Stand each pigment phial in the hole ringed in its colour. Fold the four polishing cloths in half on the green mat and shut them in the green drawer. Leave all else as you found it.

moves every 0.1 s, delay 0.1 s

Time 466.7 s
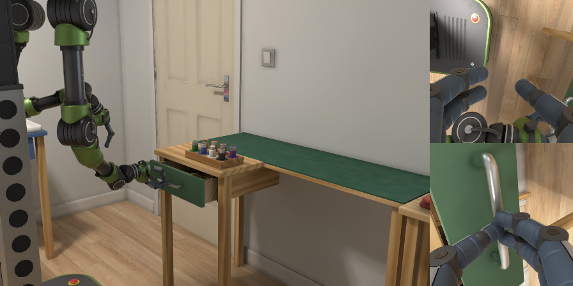C515 R443664716563556553455583466000t500494644i512502646m488503646e385588620 L378625720501600500572499569029t500524646i512478647m488478647e280581712

R520500516t500503499i500496499m500496499
R518500514
R515500512
R513500510i500496498
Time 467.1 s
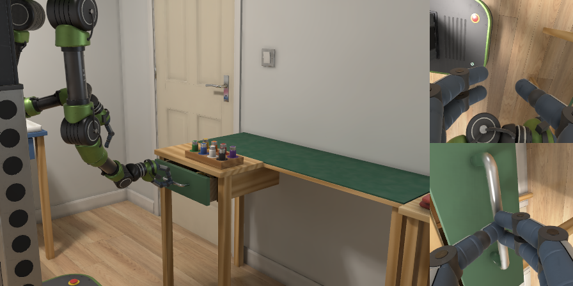C515 R448664720563556553455583466000t500494644i512502646m488503646e386588626 L378625720501600500572499569029t500524646i512478647m488478647e280581712

R510500508
R508500506
R506500504
hold
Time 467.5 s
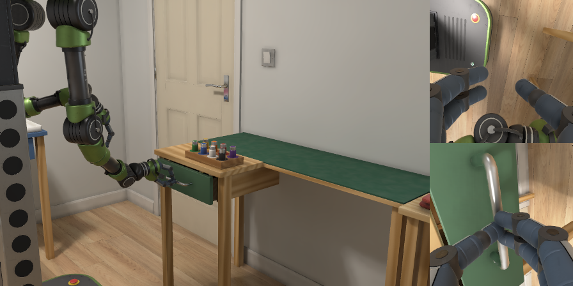C515 R451664723563556553455583466000t500494644i512502646m488503646e387588628 L378625720501600500572499569029t500524646i512478647m488478647e280581712

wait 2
R504500503
R506500504
R507500505
R508500506
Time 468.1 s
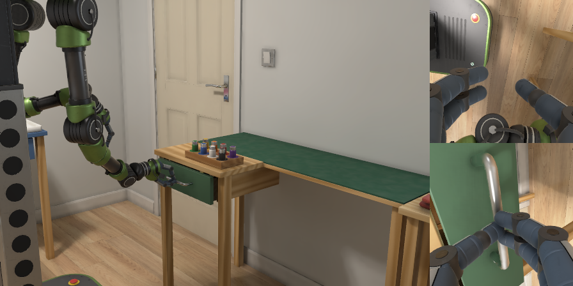C515 R451664723563556553455583466000t500494644i512502646m488503646e387588629 L378625720501600500572499569029t500524646i512478647m488478647e280581712

R508500506
R509500506
R509500506
R509500506
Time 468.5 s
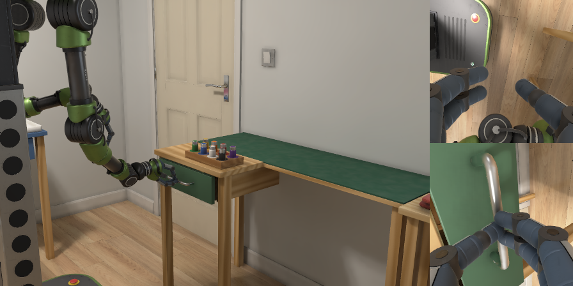C515 R453664724563556553455583466000t500494644i512502646m488503646e388588630 L378625720501600500572499569029t500524646i512478647m488478647e280581712

R509500506
R508500506
R508500506
R508500506
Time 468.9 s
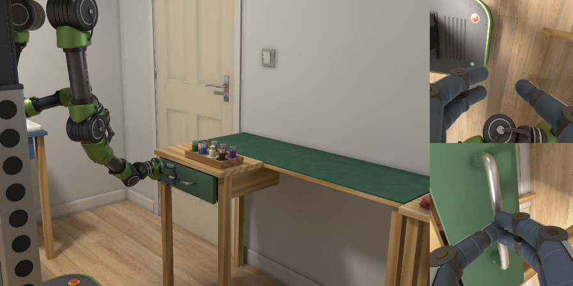C515 R455664725563556553455583466000t500494644i512502646m488503646e389587632 L378625720501600500572499569029t500524646i512478647m488478647e280581712

R508500506
R509500506
R508500505
R508500505
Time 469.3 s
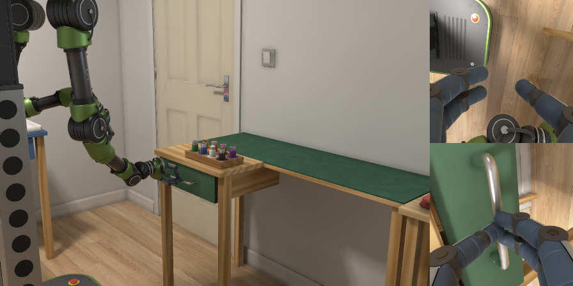C515 R456664727563556553455583466000t500494644i512502646m488503646e390587634 L378625720501600500572499569029t500524646i512478647m488478647e280581712

R501500499
hold
hold
hold
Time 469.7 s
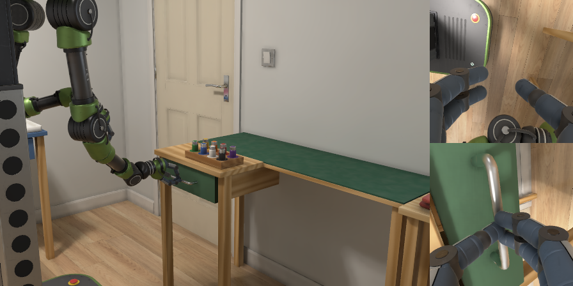C515 R456664727563556553455583466000t500495644i512502646m488503647e390587634 L378625720501600500572499569029t500524646i512478647m488478647e280581712

hold
hold
R499500498m500496498
R496499495i500497499
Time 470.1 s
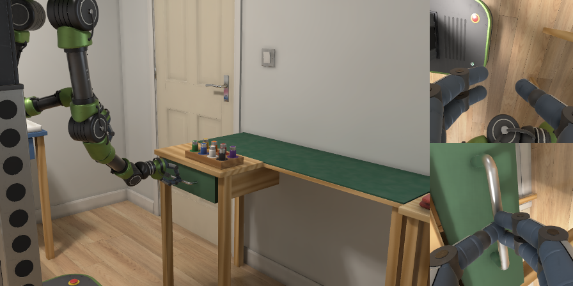C515 R456664727564556553455583466000t500495644i512502646m488503647e390587634 L379625720501600500572500569029t500524646i512478647m488478647e280581712

R491498490t500494501i500506501m500506500
R485496485t500478502i500523502m500523502
R480495480t500470502i500529501m500529501
R476494475t500472500i500531499m500526500
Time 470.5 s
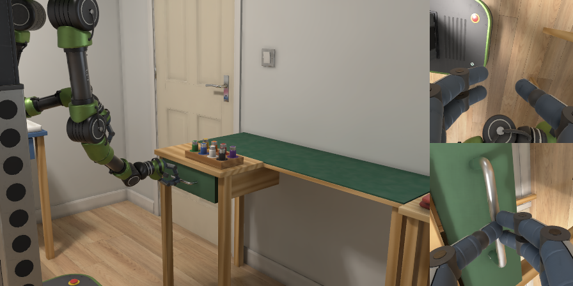C515 R454664724564556553455583466001t500489645i512507647m488507647e388588631 L379625720500600500572500569029t500524646i512478647m488478647e280581712

R475492473499500502500i500521499m500520499
R474490472497500504500t500492499
R476487471495500506500
R477485471493500508500
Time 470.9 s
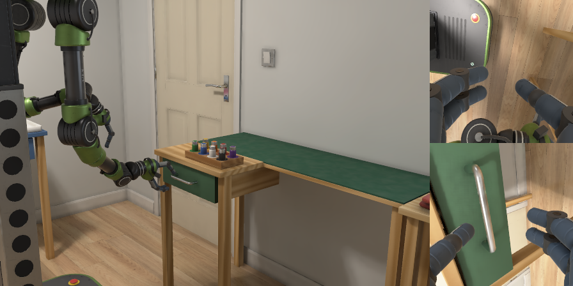C515 R447662716563558552454582465056t500462645i512536647m488535647e384587619 L379625720501600500572500569029t500524646i512478647m488478647e280581712

R479482471493500509500
R481479472493500510500
R483477472492500510500
R485476472492500509500
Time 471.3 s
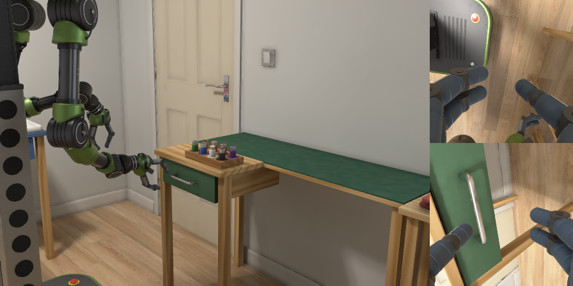C515 R440657707557567547447574460059t500461645i512538647m488538647e381585604 L379625720501600500572500569029t500524646i512478647m488478647e280581712

R486475472492500509500
R486475473492500509500
R487474473493500509500
R487475474493500509500
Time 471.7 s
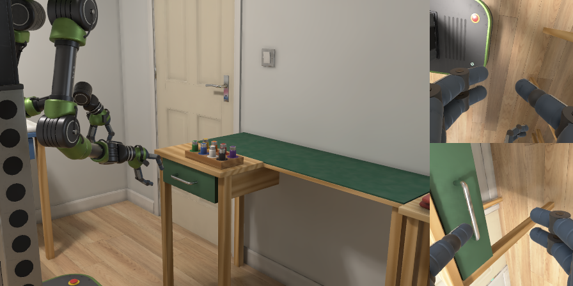C515 R435649698550577540439564454059t500461645i512538647m488538647e378581592 L379625720501600500572500569029t500524646i512478647m488478647e280581712

R488477475493500509500
R489480479494500508500
R491485484495500506500
R494489489497500504500
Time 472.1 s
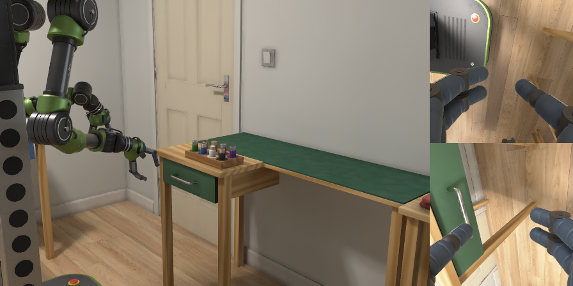C515 R431642690542584534433554449059t500461645i512538647m488538647e375577583 L379625720501600500572500569029t500524646i512478647m488478647e280581712

R497494493498500502500
hold
R499499499
hold
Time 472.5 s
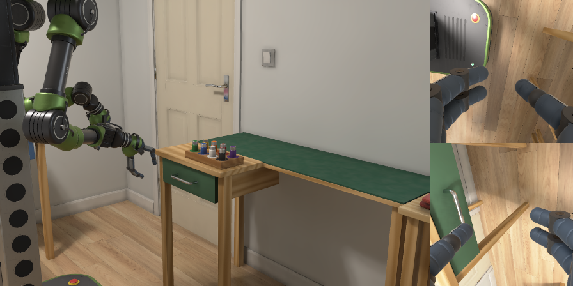C515 R430640687539586532432551447059t500461645i512538647m488538647e374575581 L379625720501600500572500569029t500524646i512478647m488478647e280581712

hold
hold
hold
hold
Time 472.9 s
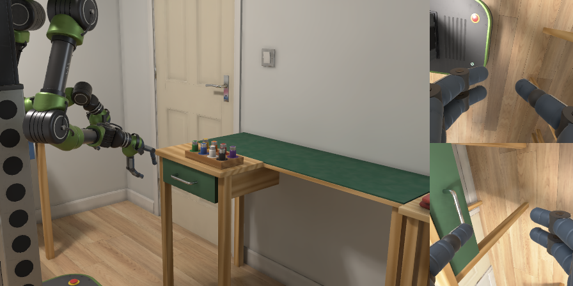C515 R430640687539586532432550447059t500461645i512538647m488538647e374575581 L379625720501600500572500569029t500524646i512478647m488478647e280581712

hold
hold
hold
hold
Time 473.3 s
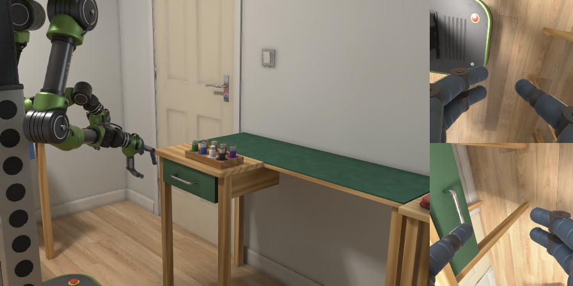C515 R430640687539586532432551447059t500461645i512538647m488538647e374575581 L379625720501600500572500569029t500524646i512478647m488478647e280581712

done
